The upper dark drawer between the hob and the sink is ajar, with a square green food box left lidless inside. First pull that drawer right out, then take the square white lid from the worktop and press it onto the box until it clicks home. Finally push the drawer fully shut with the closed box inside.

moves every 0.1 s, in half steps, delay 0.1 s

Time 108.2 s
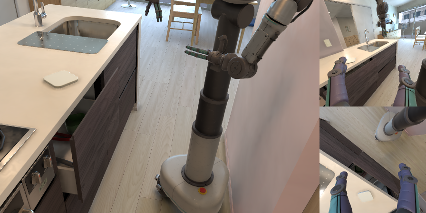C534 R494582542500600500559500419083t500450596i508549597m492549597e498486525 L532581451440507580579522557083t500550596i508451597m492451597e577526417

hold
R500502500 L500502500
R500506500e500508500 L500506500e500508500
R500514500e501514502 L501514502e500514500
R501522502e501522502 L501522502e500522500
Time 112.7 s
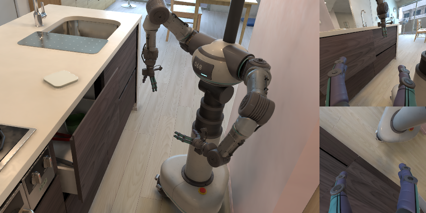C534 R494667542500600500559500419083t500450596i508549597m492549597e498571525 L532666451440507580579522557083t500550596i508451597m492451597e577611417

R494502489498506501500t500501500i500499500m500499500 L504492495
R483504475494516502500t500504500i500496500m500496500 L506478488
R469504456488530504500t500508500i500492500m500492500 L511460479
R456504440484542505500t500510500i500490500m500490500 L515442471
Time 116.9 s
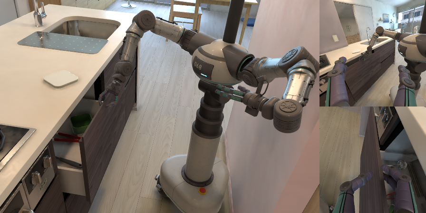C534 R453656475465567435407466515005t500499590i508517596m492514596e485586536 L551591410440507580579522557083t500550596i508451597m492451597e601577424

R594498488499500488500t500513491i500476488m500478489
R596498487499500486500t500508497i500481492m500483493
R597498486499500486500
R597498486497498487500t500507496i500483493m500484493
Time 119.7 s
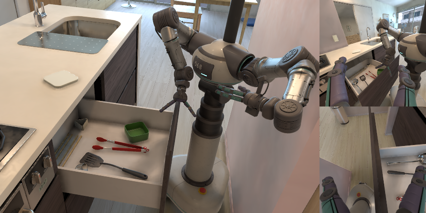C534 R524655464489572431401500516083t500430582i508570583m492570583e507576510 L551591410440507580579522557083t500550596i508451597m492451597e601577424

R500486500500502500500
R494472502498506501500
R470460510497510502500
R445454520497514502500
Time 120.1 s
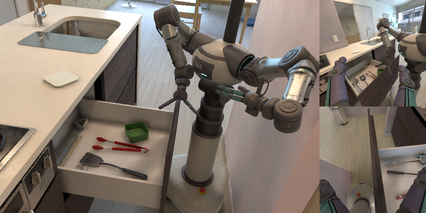C534 R523652464487572431402500518083t500427578i508573580m492573580e508573512 L551591410440507580579522557083t500550596i508451597m492451597e601577424

R422464527498516501500
R406478532498516501500
R400484534498516504500
R398486535498516504500
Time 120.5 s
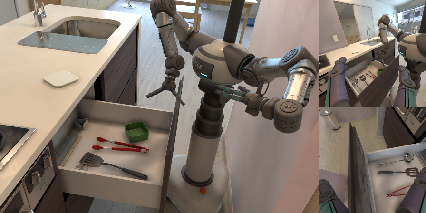C534 R507644470479570432404499529083t500427578i508573580m492573580e503567525 L551591410440507580579522557083t500550596i508451597m492451597e601577424

R398488535497516502500
R400488534497516502500
R400488534500516503500
R400488534500516503500
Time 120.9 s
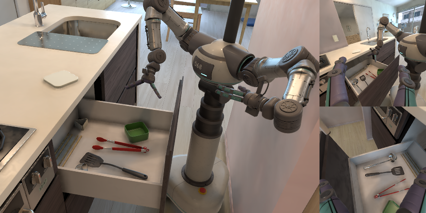C534 R485642478469568434408498540083t500427578i508573580m492573580e496568539 L551591410440507580579522557083t500550596i508451597m492451597e601577424

R400488534498516504500
R400488534497516502500
R400488534497516502500
R401488536498518504500
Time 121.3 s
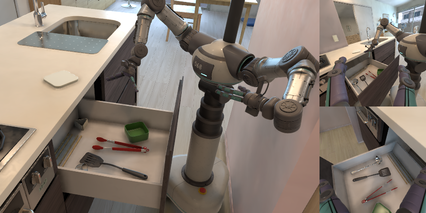C534 R462639485460567437414496551083t500427578i508573580m492573580e493570548 L551591410440507580579522557083t500550596i508451597m492451597e601577424

R400486534498518504500
R400486534497516502500
R400488534497516502500
R400488534498516504500
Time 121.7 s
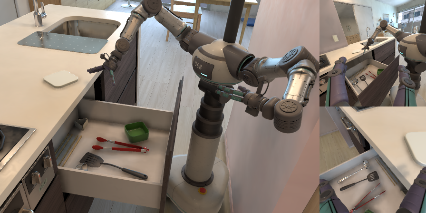C534 R440636493451565442421496562083t500427578i508573580m492573580e490574551 L551591410440507580579522557083t500550596i508451597m492451597e601577424

R400488534500516503500
R400488534498516501500
R406488532497516502500
R418488528498514504500
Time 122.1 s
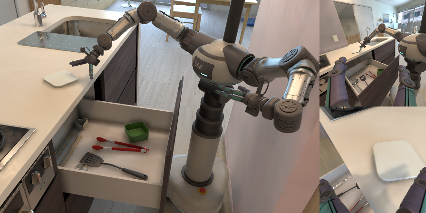C534 R418634501443563447429496571083t500427578i508573580m492573580e485582548 L551591410440507580579522557083t500550596i508451597m492451597e601577424

R442490519498510504500
R464492512
R482496506498504501500
R494498502
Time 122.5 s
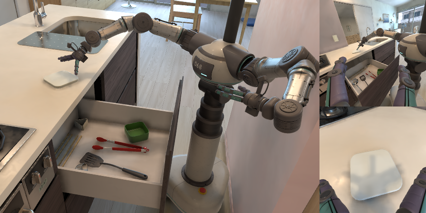C534 R404632506439562451435495576083t500427578i508573580m492573580e482591544 L551591410440507580579522557083t500550596i508451597m492451597e601577424

hold
hold
hold
R497508500
R495518496
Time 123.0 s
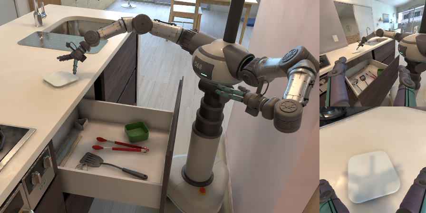C534 R403632506438561451436495577083t500427578i508573580m492573580e482592544 L551591410440507580579522557083t500550596i508451597m492451597e601577424

R492528493
R490536493
R491534495
R495526496
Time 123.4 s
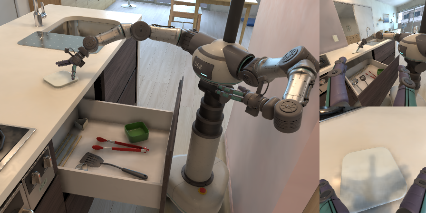C534 R401639505438561451436495576083t500427578i508573580m492573580e480598541 L551591410440507580579522557083t500550596i508451597m492451597e601577424

R499518498
R499514498
hold
R500502500
